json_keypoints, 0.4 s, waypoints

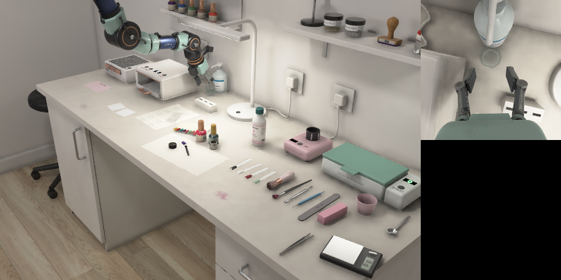R 532 54 809, 43 11 -90, 25 -97 0, 62. Base. Camera -623 -1391 1511, 56 69 -46, 77 -64 -1
{"arm": {"points": [480.8, 40.7, 916.4, 521.6, 93.3, 808.6, 542.3, 14.1, 808.8]}, "base": [0.0, 0.0, 0.000]}

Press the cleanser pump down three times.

{"arm": {"points": [454.9, 33.3, 933.5, 494.9, 86.1, 825.4, 515.9, 6.9, 825.5]}, "base": [-0.2, -0.1, 0.000]}
